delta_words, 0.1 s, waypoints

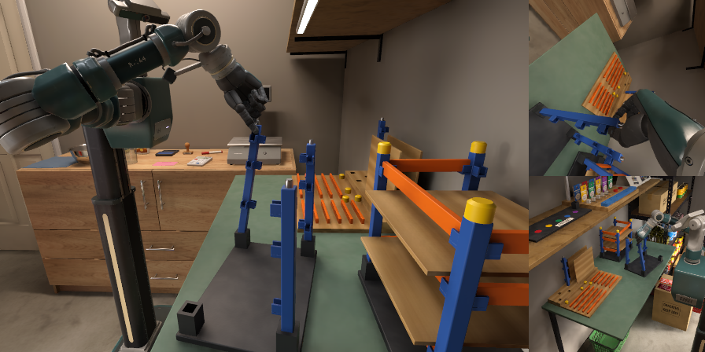R -21 99 654, 46 85 -24, 24 14 96, 4, tips 15 33 124, 16 59 125, 7 45 63, -10 42 56, -22 41 51. Base. Camera 400, -1 31 95, 100 2 0

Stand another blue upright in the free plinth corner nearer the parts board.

R left 29 down 1 near 16 tipaway 4 tipright 7 close 4t505534484i507467482m500499501r500499501l501499501 B500500500
